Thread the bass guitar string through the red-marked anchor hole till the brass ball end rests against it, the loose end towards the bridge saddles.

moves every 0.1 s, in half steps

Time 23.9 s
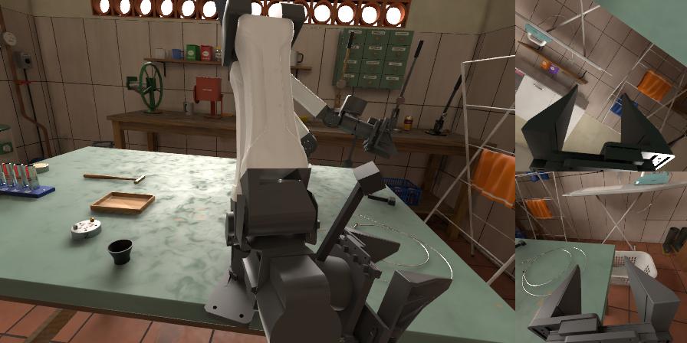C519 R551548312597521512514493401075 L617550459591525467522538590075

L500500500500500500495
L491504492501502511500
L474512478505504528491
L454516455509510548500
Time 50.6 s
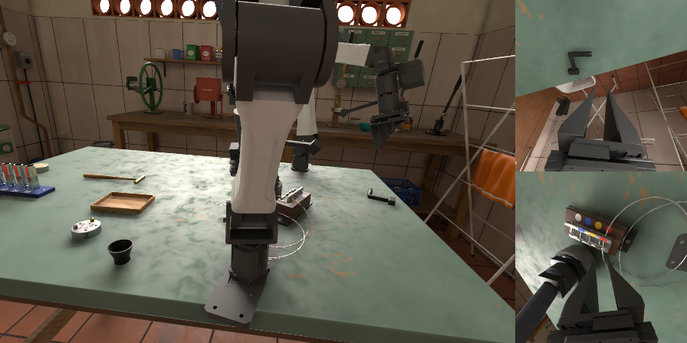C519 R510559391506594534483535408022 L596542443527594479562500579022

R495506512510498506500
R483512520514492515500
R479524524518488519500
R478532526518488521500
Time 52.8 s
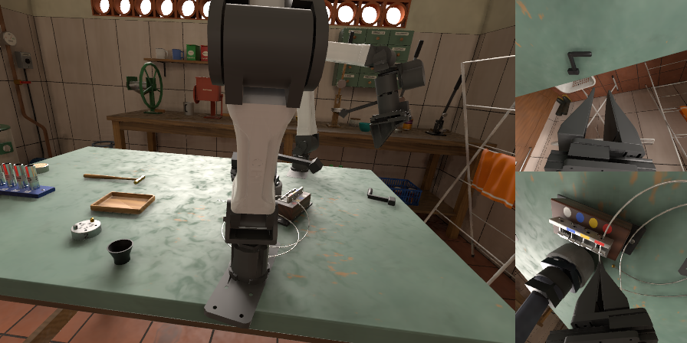C519 R508566394496591540482539410000 L596542443527594479562500579022

R437456490488524529500
R415442495487524534500
R397442500483518535500
R382448498478512534500
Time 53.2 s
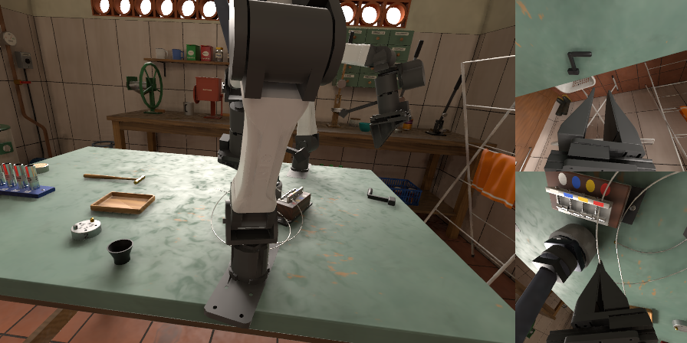C519 R497557396487591539472534410000 L596542443527594479562500579022

R371450502478506531500
R367448506479502527500
R365448509482498524500
R365450515484498521500
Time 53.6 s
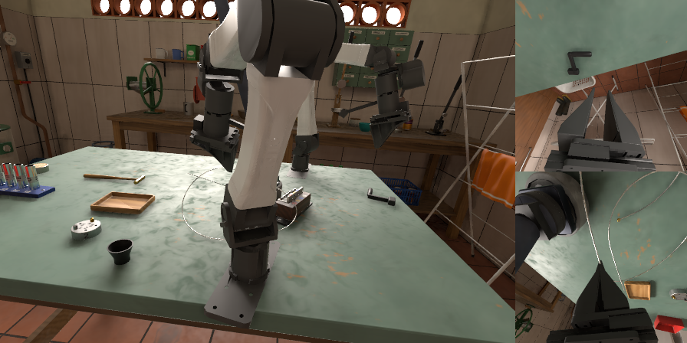C519 R478550399477592532472525407000 L596542443527594479562500579022

R367452522487498515500
R369454526491498511500
R366456526492498509500
R364460522495496509500
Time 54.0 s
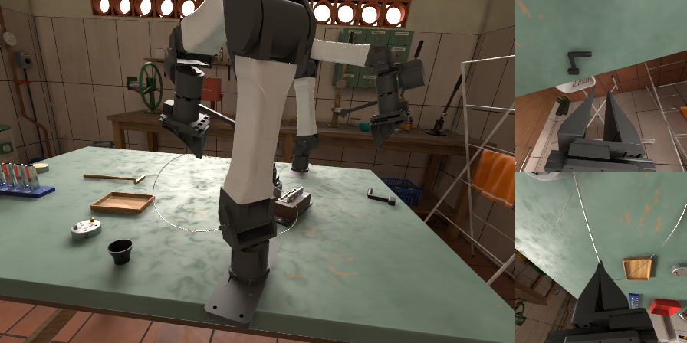C519 R459543404470591528476522405000 L596542443527594479562500579022

R366466516498496509500
R375474513498496509500
R381478518502496510500
R390480523505496512500
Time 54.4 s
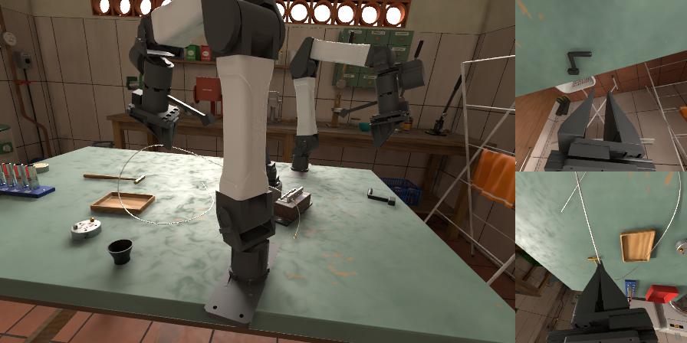C519 R440539406464589527480521404000 L596542443527594479562500579022

R407484522506498511500
R425486519506498511500
R445490518
hold
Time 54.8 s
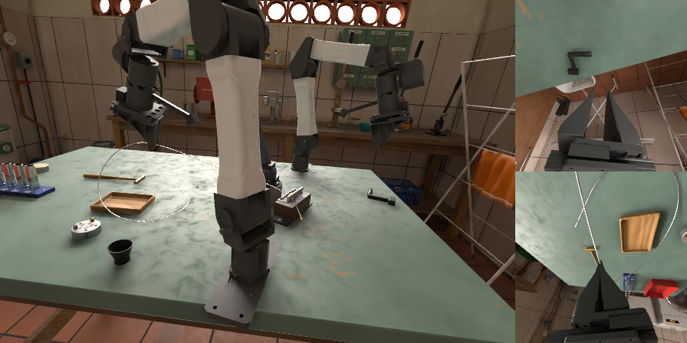C519 R431538407461588526482521404000 L596542443527594479562500579022

hold
hold
hold
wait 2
R467492511503500508500
